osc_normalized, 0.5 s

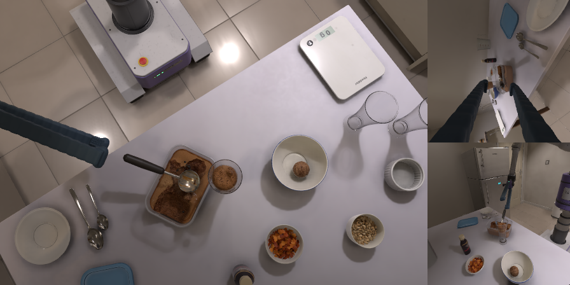R 686 -321 171, 74 55 -38, -44 -3 -90, 87. Camera 945 -158 985, -15 9 -98, 55 84 0

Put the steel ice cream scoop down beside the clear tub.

[-0.083, -0.064, 0.171, 0.005, -0.002, 0.005, 0.05]
